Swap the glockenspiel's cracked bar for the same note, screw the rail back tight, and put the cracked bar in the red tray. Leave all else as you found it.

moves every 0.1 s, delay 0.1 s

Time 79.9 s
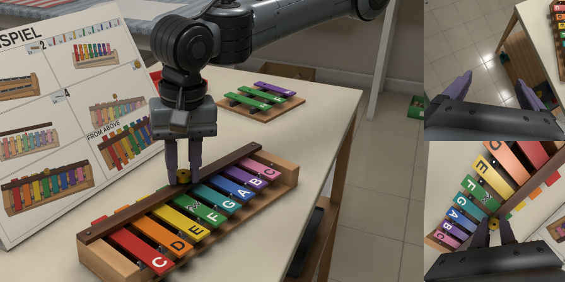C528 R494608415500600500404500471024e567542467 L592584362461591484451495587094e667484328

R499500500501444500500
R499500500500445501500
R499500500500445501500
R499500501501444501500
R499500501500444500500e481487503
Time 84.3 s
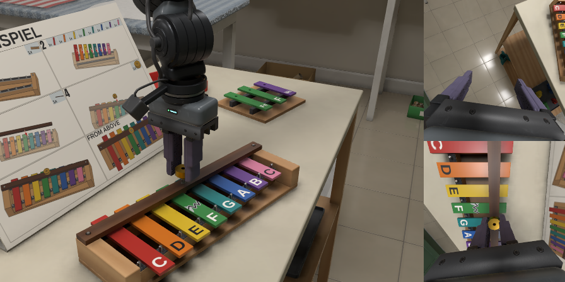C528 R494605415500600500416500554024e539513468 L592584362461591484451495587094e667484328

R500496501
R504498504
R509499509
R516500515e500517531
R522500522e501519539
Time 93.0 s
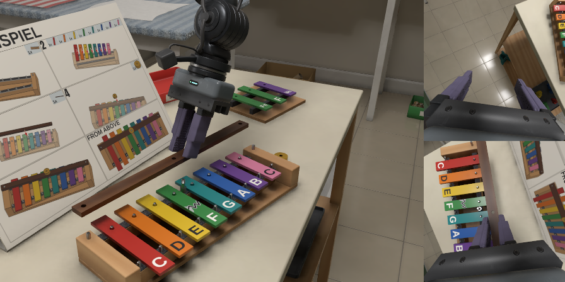C528 R491605432473591468423499563021e536512520 L592584362461591484451495587094e667484328

R486519531499496500500
R490523522500497500500
R493523513500498500500
R497521506
R499516502
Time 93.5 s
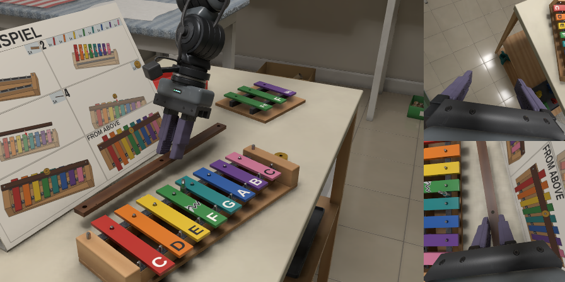C528 R486616445476591466419500558021e538514522 L592584362461591484451495587094e667484328

R500511500
R501507500500500500517
hold
hold
hold
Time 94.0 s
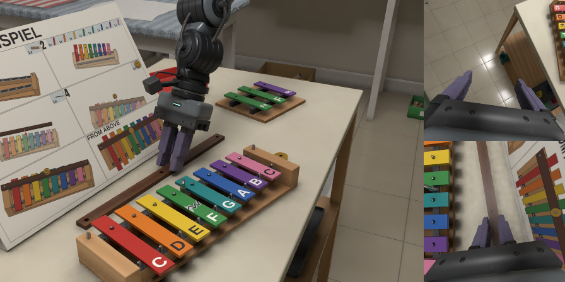C528 R486621445476591466419500558033e538516520 L592584362461591484451495587094e667484328

hold
hold
R500498500
R499495500
R499490500
R500485500500500500491
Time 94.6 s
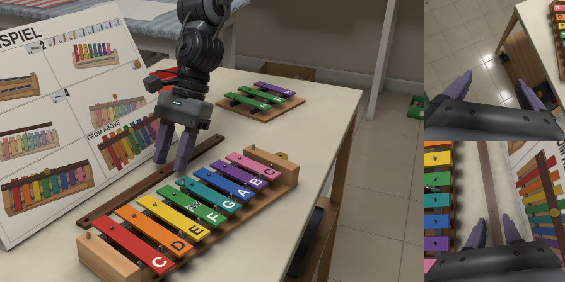C528 R486619445476591466419500558038e538514521 L592584362461591484451495587094e667484328

R500479499500503499500
R500476497499508497500
R501476495498516495500
R502478493497524492500
R503483490496533489500
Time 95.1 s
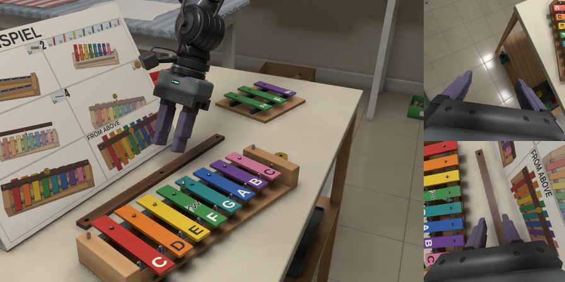C528 R486607443475591468431506572029e537510524 L592584362461591484451495587094e667484328

R503488487495540488500
R504493486495546488500
R504497486494549488500
R503500486493550489500
R503501486493550491500
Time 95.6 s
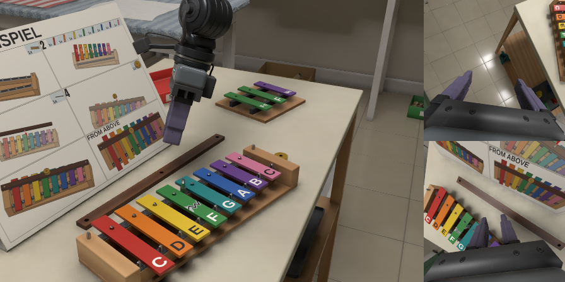C528 R488603436474594479508524597029e538517514 L592584362461591484451495587094e667484328

R504500486493550492500
R504500485493550493500
R503500485493551495500
R504500485493551496500
R504500486492551498500
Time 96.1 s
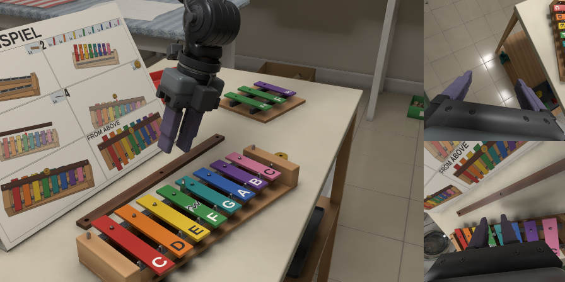C528 R489603428472596492585528544029e542526499 L592584362461591484451495587094e667484328

R504500486492551499500
R504501486492551500500
R504500486492550502500
R504500486492550504500
R504500486492551505500
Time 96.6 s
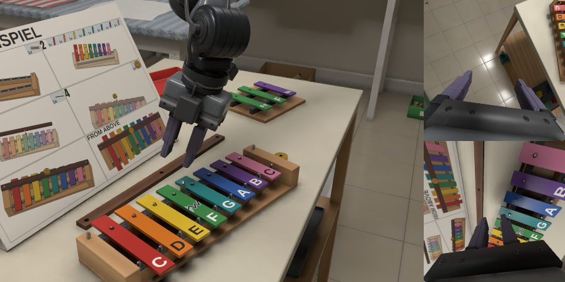C528 R491603421471595505583528451029e549534484 L592584362461591484451495587094e667484328

R503500486491551506500
R503499485491550507500e512505480
R504499486491549509500
R503499486491548511500
R504503486491547511500
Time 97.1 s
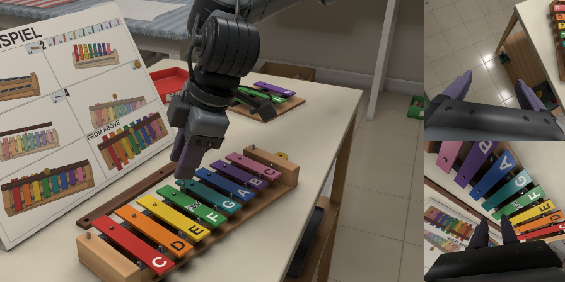C528 R493602414470594518512522403029e555536475 L592584362461591484451495587094e667484328

R503504487492544511500
R502504489493536511500
R502504491494528510500
R502505495496519507500
R501505497498511504500
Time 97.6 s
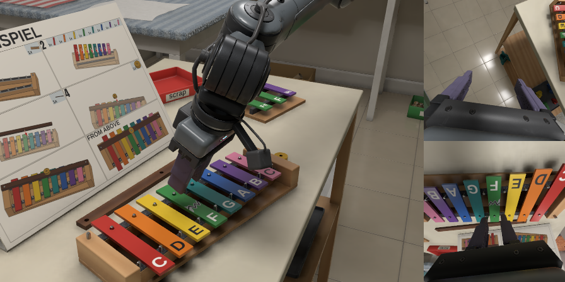C528 R495605407469591529436503423029e558535465 L592584362461591484451495587094e667484328

R499502498499505502500
hold
R500500500
hold
hold
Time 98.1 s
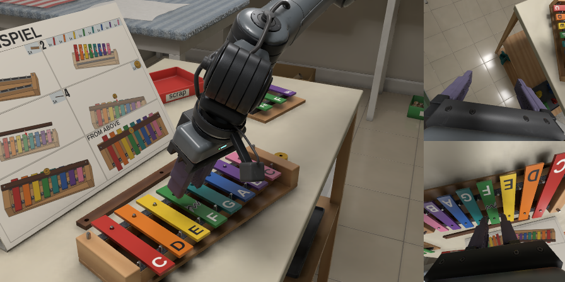C528 R495606406469590530431500428029e558535464 L592584362461591484451495587094e667484328

hold
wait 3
R501504500500500499500
R501509500
R501511500
R500511500
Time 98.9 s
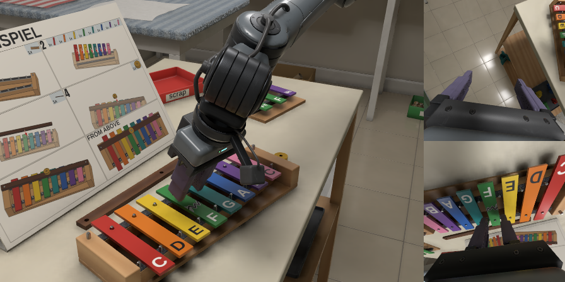C528 R495608406470591530431501427029e558535463 L592584362461591484451495587094e667484328

R500510500
R500508500499500500500
hold
hold
R500500500500500500471
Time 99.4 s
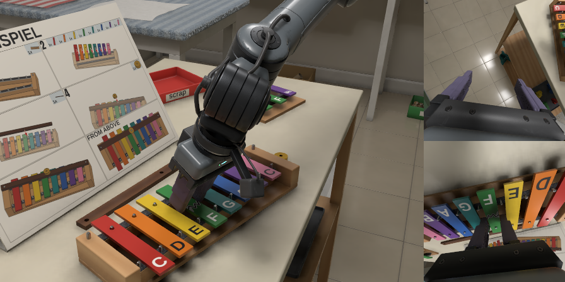C528 R495612407470591529431500427029e559534462 L592584362461591484451495587094e667484328

R500500500
hold
hold
hold
hold
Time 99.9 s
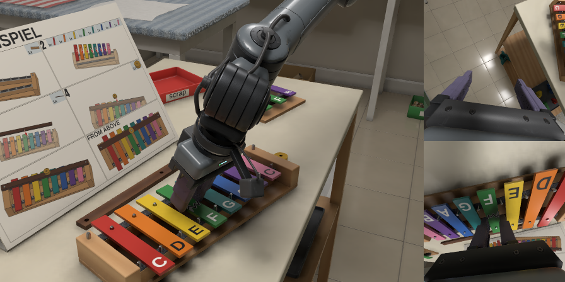C528 R495612407470591529431500427025e559534462 L592584362461591484451495587094e667484328

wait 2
R500498500
R500496500
R500493500
R500490500
R500488500
R500487500
